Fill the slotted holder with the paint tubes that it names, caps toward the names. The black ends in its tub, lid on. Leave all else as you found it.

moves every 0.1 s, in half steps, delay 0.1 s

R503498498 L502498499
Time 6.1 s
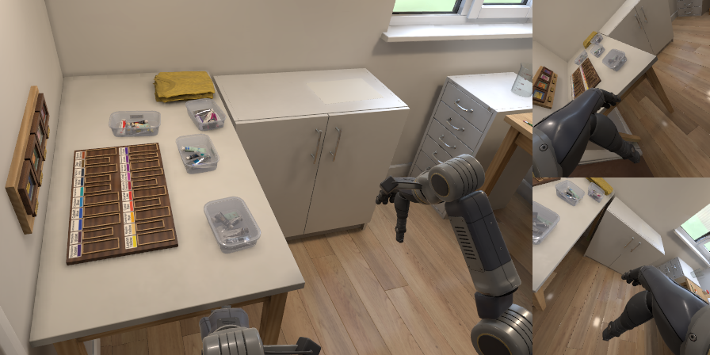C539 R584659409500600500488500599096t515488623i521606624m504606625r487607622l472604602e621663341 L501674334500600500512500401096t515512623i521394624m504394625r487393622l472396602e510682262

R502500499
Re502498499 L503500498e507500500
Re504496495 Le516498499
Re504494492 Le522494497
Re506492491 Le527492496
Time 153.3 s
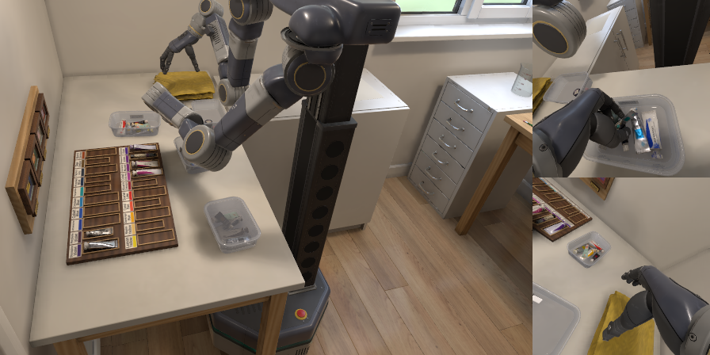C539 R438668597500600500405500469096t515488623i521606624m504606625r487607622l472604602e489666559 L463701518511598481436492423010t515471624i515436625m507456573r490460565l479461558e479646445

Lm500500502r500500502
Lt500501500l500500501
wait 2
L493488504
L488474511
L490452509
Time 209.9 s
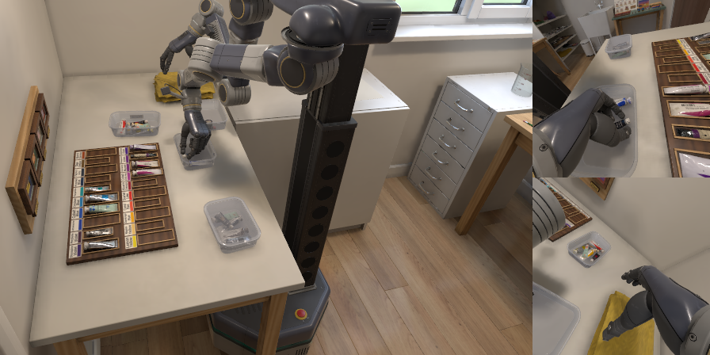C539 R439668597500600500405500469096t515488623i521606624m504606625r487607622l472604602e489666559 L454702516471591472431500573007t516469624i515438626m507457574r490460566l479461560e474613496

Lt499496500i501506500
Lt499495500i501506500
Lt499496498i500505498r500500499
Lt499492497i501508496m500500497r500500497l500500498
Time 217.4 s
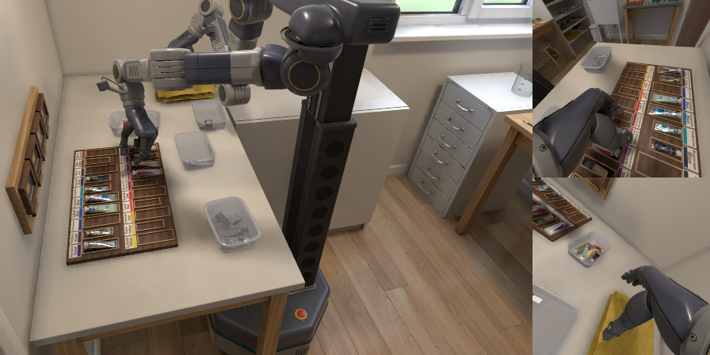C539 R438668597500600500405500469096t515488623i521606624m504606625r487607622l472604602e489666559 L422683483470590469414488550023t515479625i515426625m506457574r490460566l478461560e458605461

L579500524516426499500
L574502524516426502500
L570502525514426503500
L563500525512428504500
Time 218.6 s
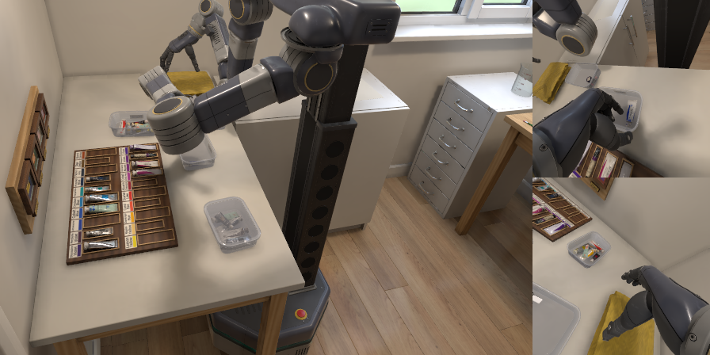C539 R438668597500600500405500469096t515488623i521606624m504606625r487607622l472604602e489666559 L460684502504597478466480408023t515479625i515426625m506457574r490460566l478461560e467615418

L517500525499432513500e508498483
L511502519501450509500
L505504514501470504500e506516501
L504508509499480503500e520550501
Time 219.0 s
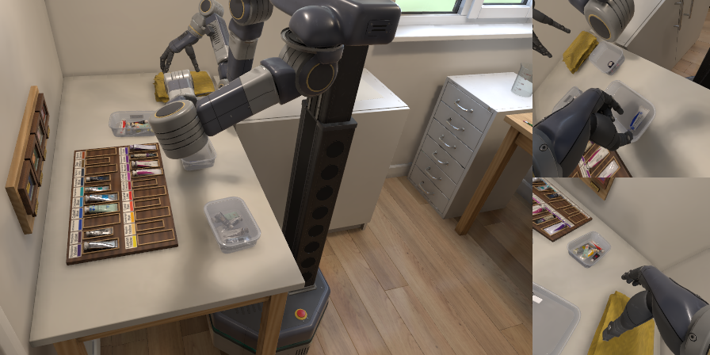C539 R438668597500600500405500469096t515488623i521606624m504606625r487607622l472604602e489666559 L462684506505598480504479402023t515479625i515426625m506457574r490460566l478461560e469616416

L504508509498482504500e551608507
L503506508499480506500e576638519
L503506505498480504500e575618529
L502510503498482504500e560582532
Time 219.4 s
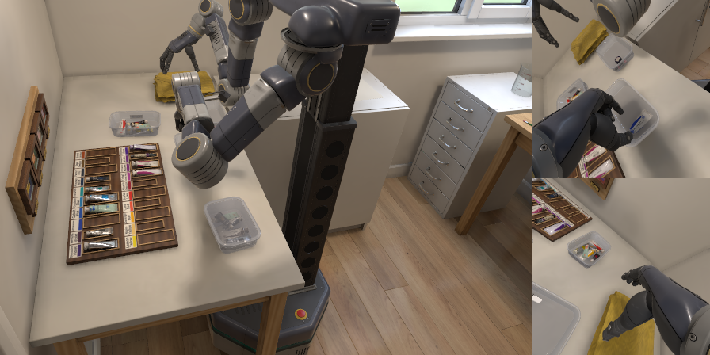C539 R439668597500600500405500469096t515488623i521606624m504606625r487607622l472604602e489666559 L462686508505598480519479404023t515479625i515426625m506457574r490460566l478461560e482640419

L502512503498486504500e545556527
L501508502e526530516
L501502502500498500500e507510507
L502500499
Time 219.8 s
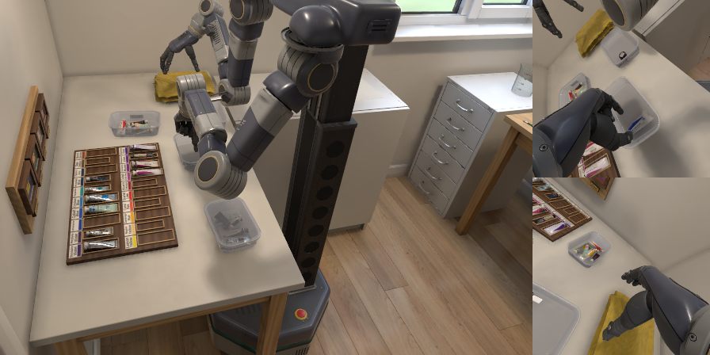C539 R438668597500600500405500469096t515488623i521606624m504606625r487607622l472604602e489666559 L462688509505598479526478406023t515479625i515426625m506457574r490460566l478461560e488648423

hold
hold
hold
L503502501496500501500i500501500e497500509
L504506502492500498500e498506518
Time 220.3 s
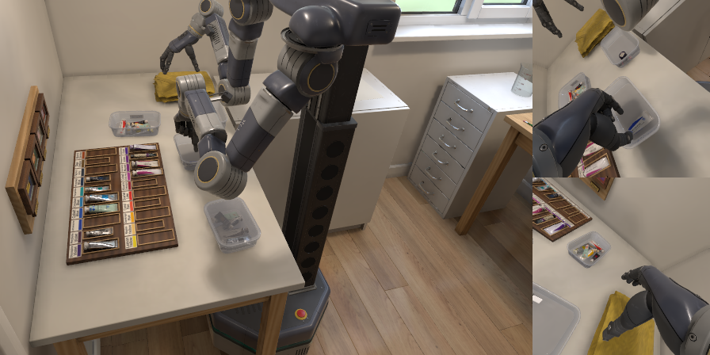C539 R438668597500600500405500469096t515488623i521606624m504606625r487607622l472604602e489666559 L462688509506597478526477406023t515479625i515426625m506457574r490460566l478461560e488648424

L503516501e512518518
L503528501t500499500e527526515
L502538499e530524509
L503544498
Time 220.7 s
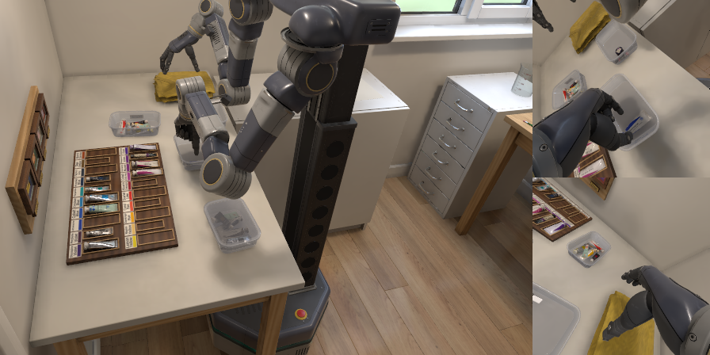C539 R438668597500600500405500469096t515488623i521606624m504606625r487607622l472604602e489666559 L462694509507597476526475407022t515479625i516427625m506457574r490460566l478461560e493653427

L503540498
L502532499
L502520499
L502510499
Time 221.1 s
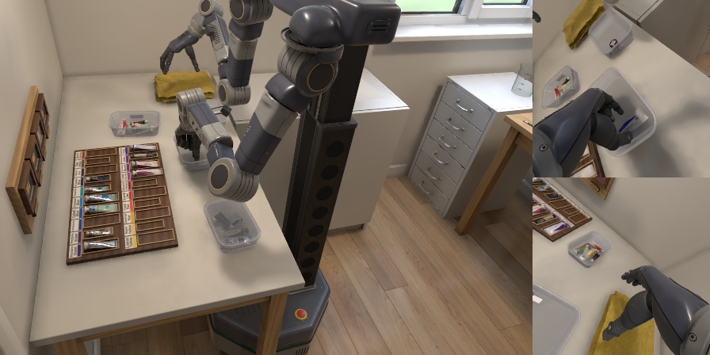C539 R438668597500600500405500469096t515488623i521606624m504606625r487607622l472604602e489666559 L462701509507597476526475407022t515479625i516428625m506457574r490460566l478461560e495655427

hold
Li499499501
Lt499498500i499501501
Lt500495499i500502500m500500499r500500499l501500499
Lt500492499i500505499m500500497r500500497l501499498
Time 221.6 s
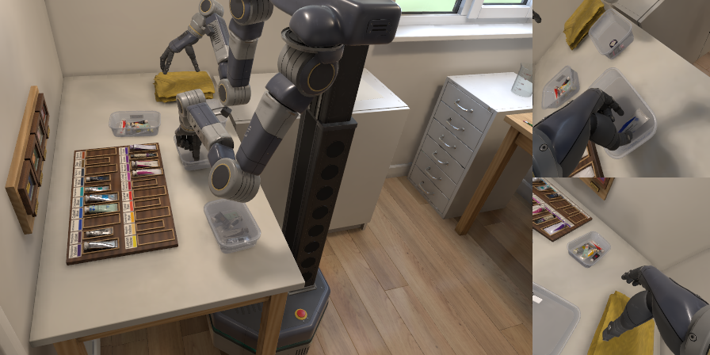C539 R439668597500600500405500469096t515488623i521606624m504606625r487607622l472604602e489666559 L462701510506597477526476407020t515478625i515429625m506457574r490460566l478461560e496655427

L502504499494500499500t501492499i501506499m500500497l501499497
L501502502t500495499i500503499m500500497r500500497
L501502504494500499500t500496499i500502500m500500497r500500497l500500498
L502500506492500498500t500498499i499500500m500500497r500500497l500500498
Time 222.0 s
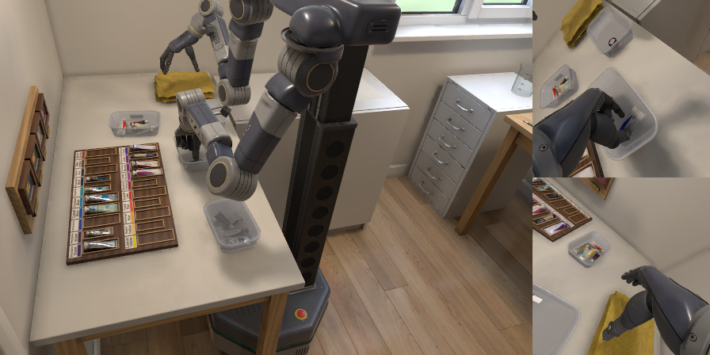C539 R438668597500600500405500469096t515488623i521606624m504606625r487607622l472604602e489666559 L462701510507596473526472407011t516472624i516435624m506457570r490460562l479460556e494654429

L501500504492500498500t500497499i500501500m500500497r500500497l500500498
L501502504492500498500t500496500i500502500m500500497r500499498l501499498
L501502504491500497500t500496500r500499498l501499498
L501500504491500497500m500499498l500499498
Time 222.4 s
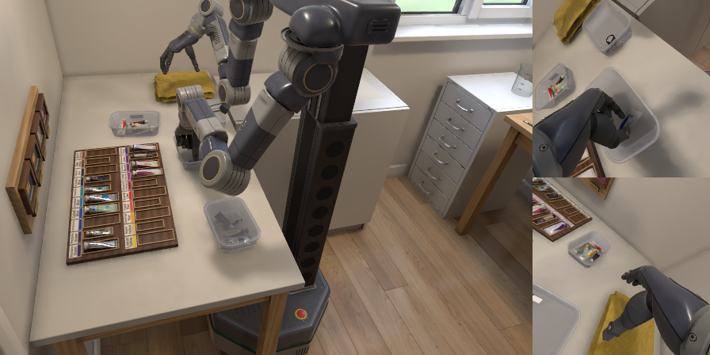C539 R438668597500600500405500469096t515488623i521606624m504606625r487607622l472604602e489666559 L461701511509594467525466410006t516469623i516439624m507457566r490459559l479459554e489652432

Lr500499498
Lr500499499
L502494499t499500500i500498501m500500502r500500501l500500501
L502488499t499503500i499496501r500500504l500500503
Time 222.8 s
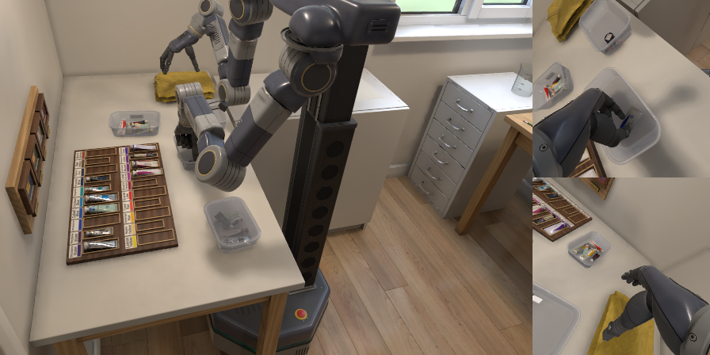C539 R438668597500600500405500469096t515488623i521606624m504606625r487607622l472604602e489666559 L461701511510593465525463410005t516467623i516438624m507456565r490459558l478459553e487651433

L502490499t499505501i499496501m500501507r500501504l500501503
Lm500500504r500502504l501502506
Lr500502503l501502503
Lm500500502r500500502l501501503
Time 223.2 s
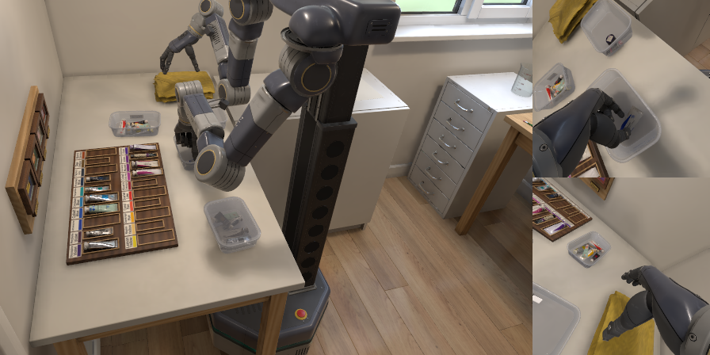C539 R438668597500600500405500469096t515488623i521606624m504606625r487607622l472604602e489666559 L461700511510593465525463410012t515472624i515434625m507456570r490461563l479461558e487651433

Lr500500502
hold
L502496499t500502500i500498500m500500502r500499502
L502490499502500503500
L501480494506498508500
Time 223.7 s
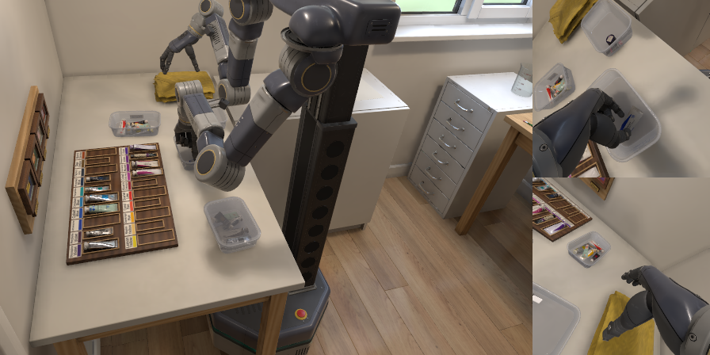C539 R438668597500600500405500469096t515488623i521606624m504606625r487607622l472604602e489666559 L461699511509593465525464410014t515474624i515432625m507457573r490460566l479461559e487651433

L497462488514494517500e535516476
L493448483520490525500e556526469
L491452480521486531500e577534475
L492464481520488530500e595542491
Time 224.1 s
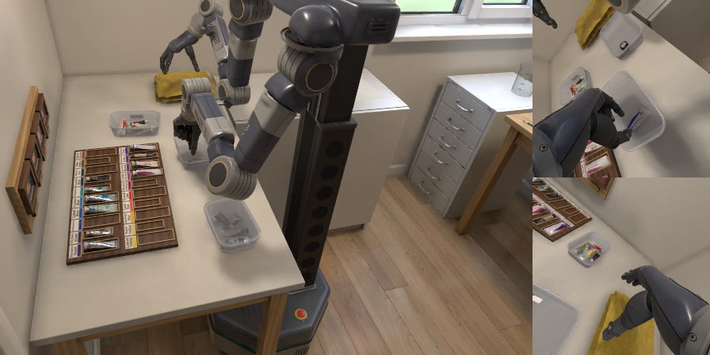C539 R438668597500600500405500469096t515488623i521606624m504606625r487607622l472604602e489666559 L459690508494597478537481409015t514474624i515432625m507457574r490460566l479461559e499656427

L495480486515492522500e578532501
L498494494506496513500e542516501
L499500498502498506500
hold
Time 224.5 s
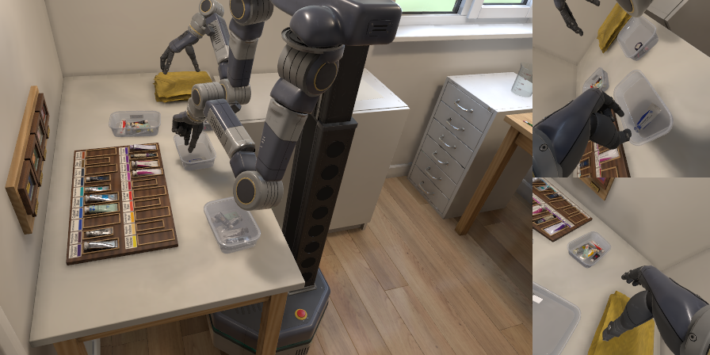C539 R439668597500600500405500469096t515488623i521606624m504606625r487607622l472604602e489666559 L457687507484597484542492409015t514474624i515432625m507457574r490460566l479461559e510661428

hold
hold
hold
L503488498502504499500
L503478498502512499500
